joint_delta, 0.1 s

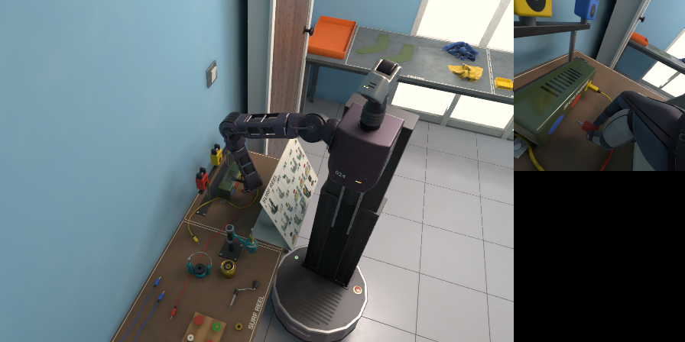R joints 36 74 -122 104 44 -55 -123, 62 -440 47, 15 -26 -95, -97 -21 -10, 3, tips 15 27 105, 13 47 106, 6 38 53, -8 36 47, -18 35 43. Torso joints 853. Base. Camera 963 136 1373, -58 -33 -74, -52 85 2

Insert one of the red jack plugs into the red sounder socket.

R472473497475511476559497t501510498i502490497m500500499r500500500l500500500
